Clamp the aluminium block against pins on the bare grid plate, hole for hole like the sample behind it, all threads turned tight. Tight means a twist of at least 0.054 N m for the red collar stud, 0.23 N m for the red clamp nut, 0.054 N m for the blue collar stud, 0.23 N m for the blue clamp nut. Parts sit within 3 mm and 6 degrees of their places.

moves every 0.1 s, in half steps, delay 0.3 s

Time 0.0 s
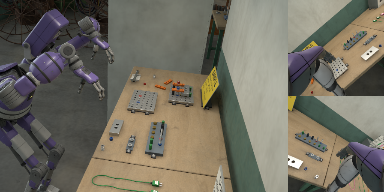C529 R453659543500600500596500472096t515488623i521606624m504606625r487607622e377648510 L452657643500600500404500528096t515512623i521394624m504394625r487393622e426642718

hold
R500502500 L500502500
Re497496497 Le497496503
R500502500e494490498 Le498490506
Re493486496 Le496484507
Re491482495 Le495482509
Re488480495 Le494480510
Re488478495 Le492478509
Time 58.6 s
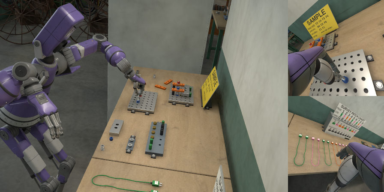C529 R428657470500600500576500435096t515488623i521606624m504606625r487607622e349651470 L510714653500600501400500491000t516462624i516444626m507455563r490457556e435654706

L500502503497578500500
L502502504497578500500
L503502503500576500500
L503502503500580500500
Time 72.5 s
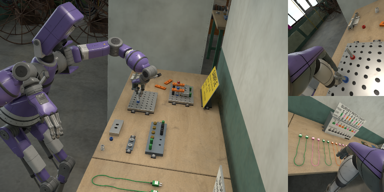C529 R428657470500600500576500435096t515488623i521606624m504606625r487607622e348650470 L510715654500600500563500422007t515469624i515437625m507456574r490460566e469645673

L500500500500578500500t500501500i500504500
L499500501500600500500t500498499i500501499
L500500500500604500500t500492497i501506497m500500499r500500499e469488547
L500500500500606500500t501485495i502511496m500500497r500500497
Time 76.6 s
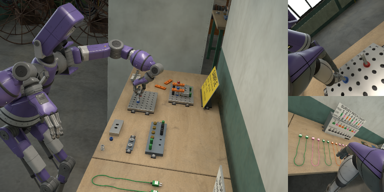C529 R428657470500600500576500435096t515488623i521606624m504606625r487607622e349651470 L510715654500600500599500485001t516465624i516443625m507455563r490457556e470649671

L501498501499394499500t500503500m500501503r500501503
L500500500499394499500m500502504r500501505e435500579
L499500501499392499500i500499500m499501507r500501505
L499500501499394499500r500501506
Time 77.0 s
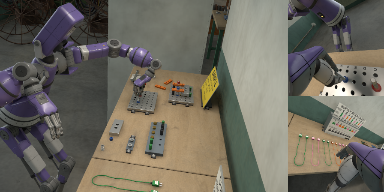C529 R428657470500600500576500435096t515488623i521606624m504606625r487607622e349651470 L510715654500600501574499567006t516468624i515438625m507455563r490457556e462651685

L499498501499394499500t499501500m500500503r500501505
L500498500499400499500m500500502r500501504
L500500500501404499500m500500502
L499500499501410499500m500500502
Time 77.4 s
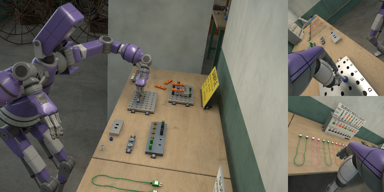C529 R428657470500600500576500435096t515488623i521606624m504606625r487607622e349651470 L510715654500600501512499599007t516469624i515437625m506457570r490459562e449651697

L499498499499416499500m500500502
L499498499499420499500m500500502
L499500499499422499500
L501500499499422499500
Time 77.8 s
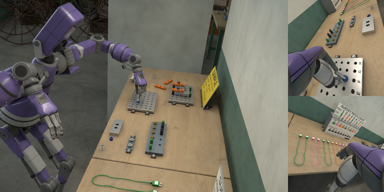C529 R428657470500600500576500435096t515488623i521606624m504606625r487607622e349651470 L510715654499600502443498582008t515470624i515437625m506457572r490460566e434654707

L501502501500418500500
L503500500501412499500
L503500500501406499500
L503498500500400500500e569478465
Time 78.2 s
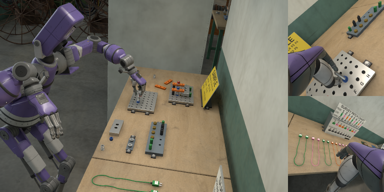C529 R428657470500600500576500435096t515488623i521606624m504606625r487607622e349651470 L510715654499600500404499528008t515470624i515437625m506457574r490460566e431655709

L500500500500396500500
L501500501503394500500e588476437
L500504500501392501500
L501498499501392501500e577478429
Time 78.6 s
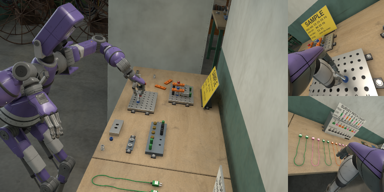C529 R428657470500600500576500435096t515488623i521606624m504606625r487607622e348651470 L510715654500600499406499466008t515470624i515437625m506457574r490460566e440653704

L500500500501392501500
L500498500501392501500e554494433
L499500499500392503500
L500502500500394503500e539488441
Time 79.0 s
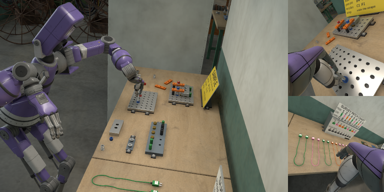C529 R428657470500600500576500435096t515488623i521606624m504606625r487607622e349651470 L510715654501600500468500405008t515470624i515437625m506457574r490460566e460649687

L499504501501398501500e530486451
L501494499501434499500
hold
L499500501500498500500
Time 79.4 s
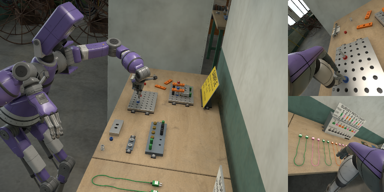C529 R428657470500600500576500435096t515488623i521606624m504606625r487607622e348651470 L510716654499600500537500407008t515470624i515437625m506457574r490460566e467648677

L500500500500500500500
hold
Lt500498500i500501500
Lt500496500i500504500
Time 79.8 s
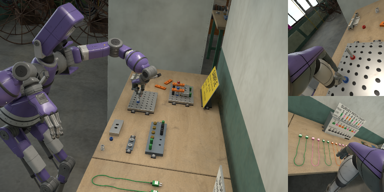C529 R428657470500600500576500435096t515488623i521606624m504606625r487607622e348651470 L510715654500600500563500422008t515470624i515437625m506457574r490460566e469647674

Lt500496500
L501500501500502500500t500496500i500504500
L501500501500510500500t500496500i500504500
L500502500500544500500t500496500i500504500
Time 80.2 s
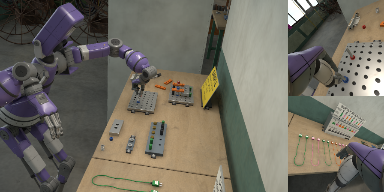C529 R428657470500600500576500435096t515488623i521606624m504606625r487607622e348651470 L510715654500600500563500422004t515467624i516439625m506457574r490460566e469647674

L500502500500582500500t500501500i501505500e480480528
L499500501500602500500t501496498i501505498
L499500501500604500500t501489496i502510496m500500497r500500498
L500502500499604501500t501483494i502514494r500500497
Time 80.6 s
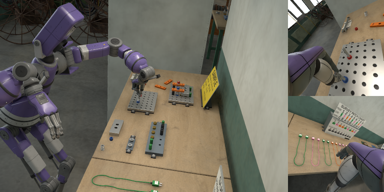C529 R428657470500600500576500435096t515488623i521606624m504606625r487607622e348651470 L510715654500600500543500409000t515464625i516442626m506457574r490460566e468647675

L500500500499606501500m500500497r500500497
L499500499500606500500t500485495m500500497r500500497
L499500501499606499500m500500497r500500497
L499500501499604499500m500500497r500500497
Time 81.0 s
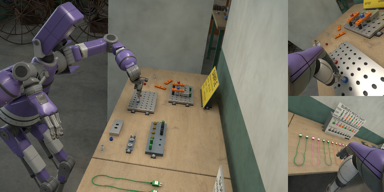C529 R428657470500600500576500435096t515488623i521606624m504606625r487607622e348650470 L510715654499600500465500406000t516463624i516444625m506457571r490460563e460644686

L499500501500604500500
L500500503499600501500t499487495m500500497r500499497
L500500503497600500500
L500500503497590500500e453524523
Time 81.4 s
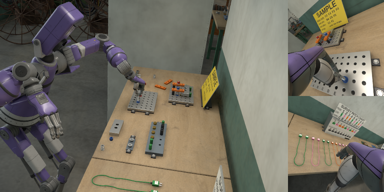C529 R428657470500600500576500435096t515488623i521606624m504606625r487607622e348650470 L510715653500600501408500461000t517462624i516444625m507456568r490460560e444649701

L500500503499582501500i503515494m500499497r500499499
L500500503499580501500
L502500504497576500500
L502500504497574500500r500499499
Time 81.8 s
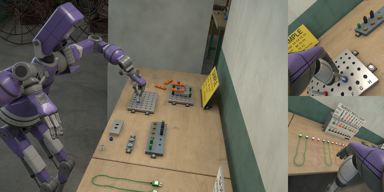C529 R428657470500600500576500435096t515488623i521606624m504606625r487607622e348651470 L510715653499600501405499532000t516462624i516443625m507456565r490459557e431655708

L503500503499578501500
L503500503499586501500
L501500501499592501500e566482465
L501498501499598501500
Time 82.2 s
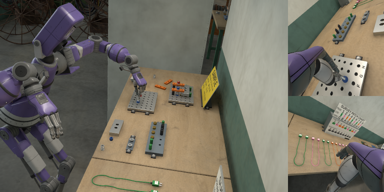C529 R428657470500600500576500435096t515488623i521606624m504606625r487607622e349651470 L510715654500600501439499579000t516462624i517443625m507455563r490458556e432655708

L504498501499604501500
L503500500500606503500e586490427
L503500500500606503500
L503498500500606503500e574496416
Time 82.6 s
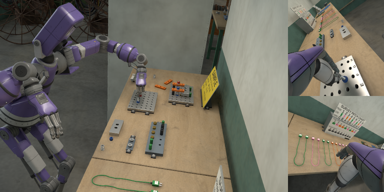C529 R428657470500600500576500435096t515488623i521606624m504606625r487607622e348651470 L510715654501600500516499599000t516462623i517443625m507455563r490457556e449651697

L501498499501606501500
L503498497501606501500
L500500497501606501500e539490438
L500498497501604501500
